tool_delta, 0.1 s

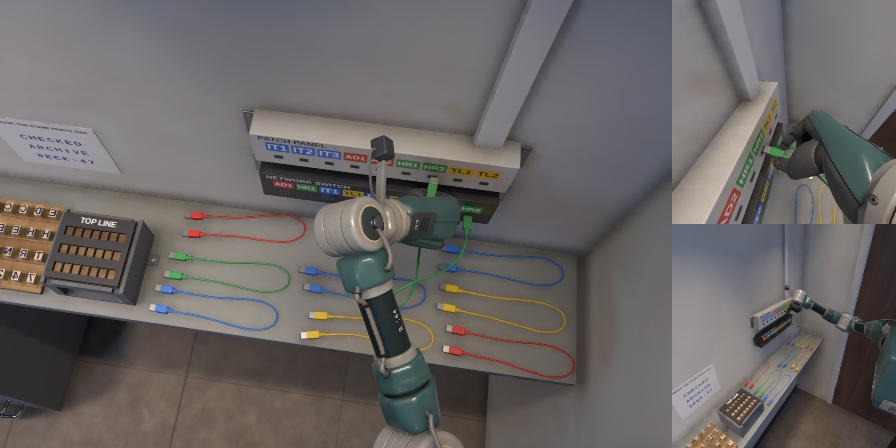R 147 889 411, 11 78 62, 98 2 -21, 2, tips 15 34 125, 16 57 126, 6 45 63, -10 43 56, -22 42 51. Base. Camera 2076, 0 93 38, 100 0 0

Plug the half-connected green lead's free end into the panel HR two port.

R500500503500500500498t503518494i503483494m500499500r500500500l501500501 B500500500
